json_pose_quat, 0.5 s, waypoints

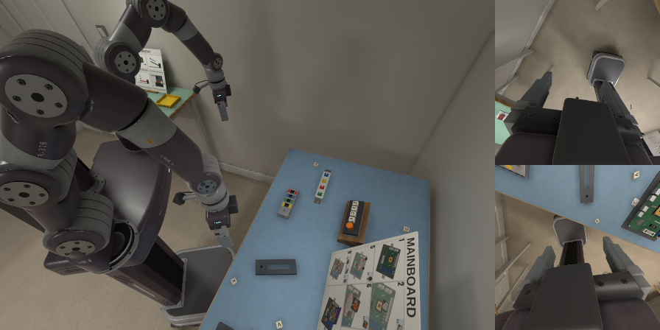R 321 -138 230, 0 0 -100, 0 -100 0, 94. L 327 427 208, 0 0 -100, 0 -100 0, 94. Base. Camera 428 -450 805, -4 67 -74, 99 -9 -13
{"right": {"position": [0.321, -0.138, 0.230], "rotation": [0.000, 1.000, 0.000, 0.000], "gripper": 0.094}, "left": {"position": [0.327, 0.427, 0.208], "rotation": [0.000, 1.000, 0.000, 0.000], "gripper": 0.094}, "base": [0.000, 0.000, 0.000]}

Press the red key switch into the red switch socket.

{"right": {"position": [0.322, -0.136, 0.230]}, "left": {"position": [0.328, 0.428, 0.207]}, "base": [0.084, 0.117, -0.023]}
